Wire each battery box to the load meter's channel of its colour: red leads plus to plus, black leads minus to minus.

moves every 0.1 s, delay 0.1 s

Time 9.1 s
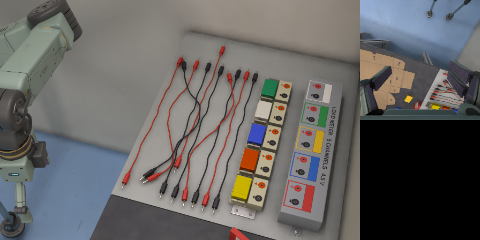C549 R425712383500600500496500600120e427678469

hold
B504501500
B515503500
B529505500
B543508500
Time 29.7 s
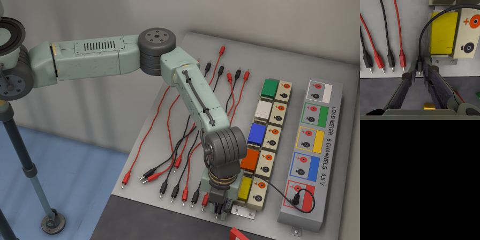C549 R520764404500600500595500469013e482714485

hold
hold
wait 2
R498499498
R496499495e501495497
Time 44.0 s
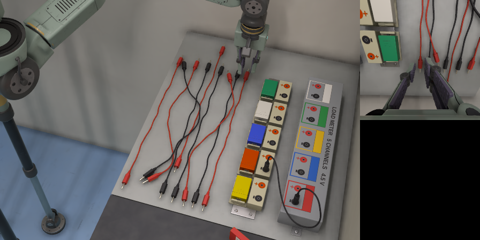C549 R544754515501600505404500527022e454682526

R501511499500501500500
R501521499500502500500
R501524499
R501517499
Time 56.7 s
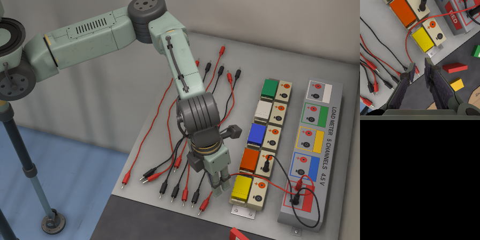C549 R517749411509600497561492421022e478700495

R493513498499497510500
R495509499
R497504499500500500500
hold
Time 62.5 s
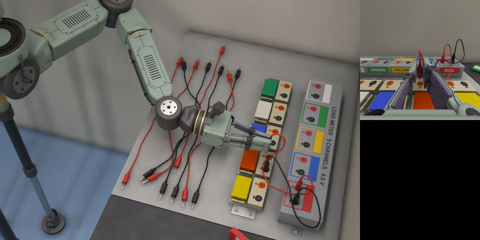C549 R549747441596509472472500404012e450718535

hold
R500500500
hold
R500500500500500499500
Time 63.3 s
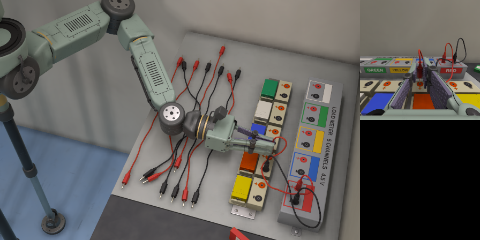C549 R550749440596504472472500404012e450723535

R500504500
R500505500
R500506500
R500507500
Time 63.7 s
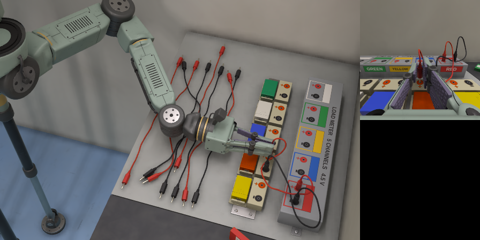C549 R549750440596504472471500404012e449724535

hold
hold
hold
R500507500500500500494
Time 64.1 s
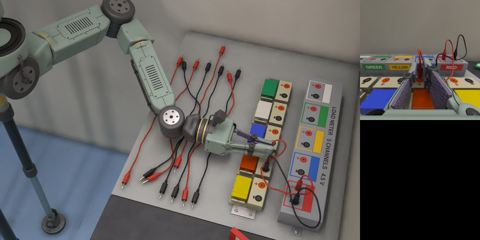C549 R549752440596504472472500404012e449725534

R500512500500500500494
R500514500500500500494
R501514500
R501516500
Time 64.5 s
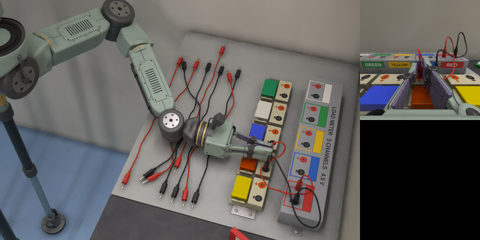C549 R549754440596502472472500404012e449729534

R501521500
R501522500
hold
hold
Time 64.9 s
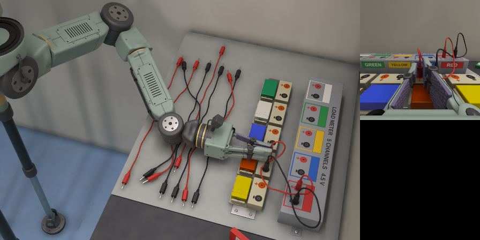C549 R549755440596499471471500404012e448732534

hold
R501512500e504489500
R501505500
R501501500
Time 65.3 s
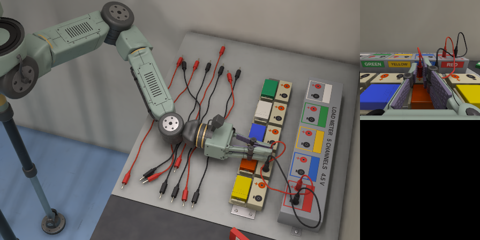C549 R549755440596501471471500404012e449729534

R500498500
R500498500
hold
hold
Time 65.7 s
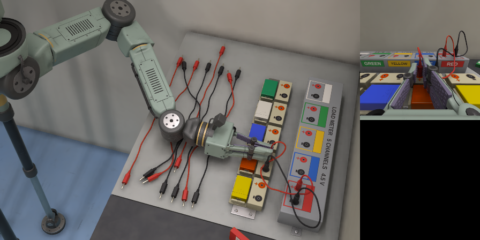C549 R550755440596504471471500404012e449727534

R500498500500500500510
hold
hold
hold
hold
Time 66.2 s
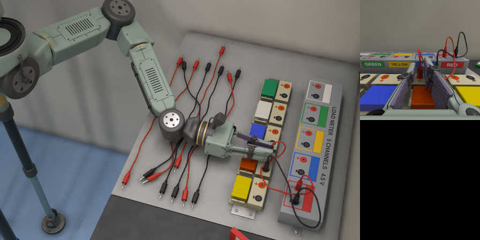C549 R550754440596504471471500404022e449727534

hold
R496500502
R489499504
R483495506499499501500
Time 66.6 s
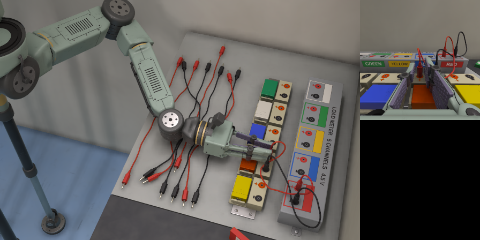C549 R547754441596504471471500404022e448727535

R480489506497498504500
R483484506492495509500
R489481505487491514500
R494480502484489517500
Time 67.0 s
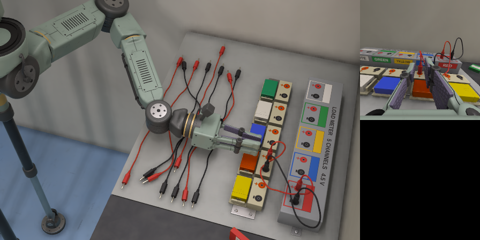C549 R540748444597513478480486403022e445722538

R495479499484488519500
R494480496484487519500
R492482492485487520500
R491487488486487520500
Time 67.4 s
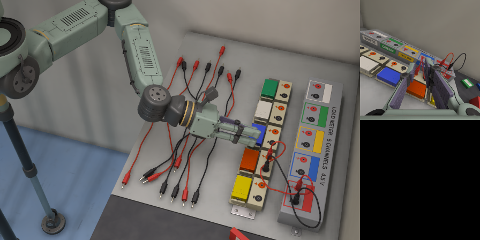C549 R538740442593535489504461408022e452715534

R489490484487486521500
R485495481489487522500
R482497478491488523500
R478500477492488524500
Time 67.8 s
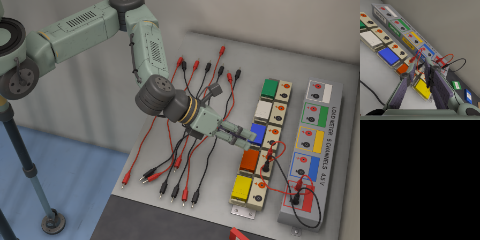C549 R532736434578562498535452420022e463712523

R475503478493489525500e524493468
R472507479493489525500e520496470
R473510481493488524500
R475514483493486523500e510483482
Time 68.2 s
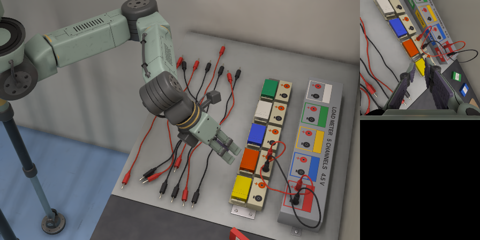C549 R520739425552586500564462433022e472711510

R478516486493485522500e506476487
R481516489493484522500e505491490
R484519490493484522500e505500490
R488519492493484522500e504503492
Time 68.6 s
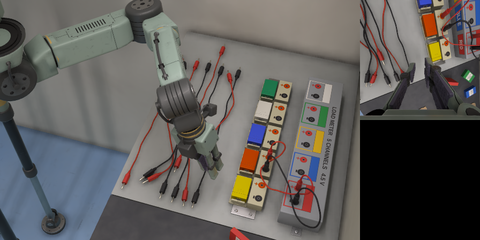C549 R512746420521598499587481454022e474705505

R490517493493484521500e503511495
R491516494495487517500
R493514495498493509500
R495510496499498503500
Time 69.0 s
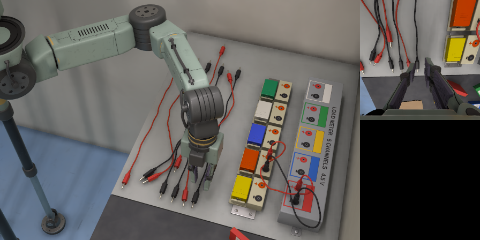C549 R508753417498600494596500471022e476710503

hold
hold
hold
R500510500501500500500
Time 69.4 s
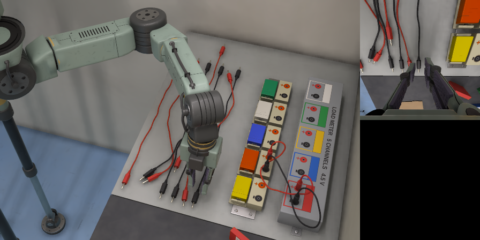C549 R508754416498600493596500471022e476711503

R500520500
R500522499501500500500
R500517500
R501510499
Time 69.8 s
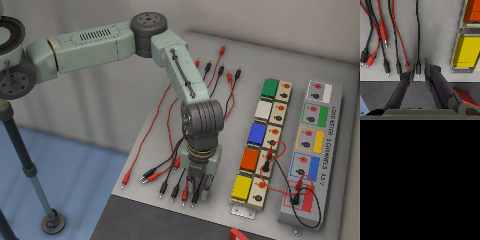C549 R508762416498600495596501471022e476715502

R502506500
R501504500
R501504500
R501504500
